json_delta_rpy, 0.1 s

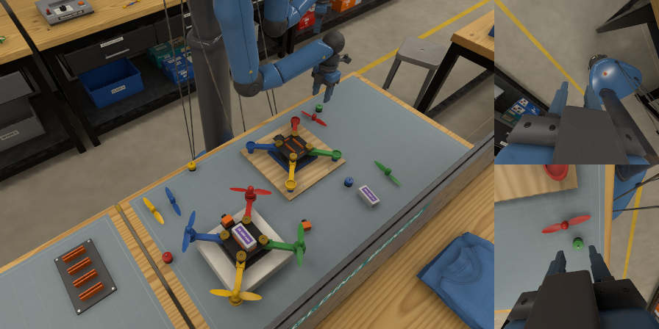R 325 45 886, 0 0 -100, -88 47 0, 46. L 191 481 910, 0 0 -100, 18 -98 0, 33. Base. Camera 437 -993 1720, -23 58 -78, 93 38 0

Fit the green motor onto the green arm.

{"right": {"position": {"x": 0.1, "y": 1.7, "z": -7.8}}}
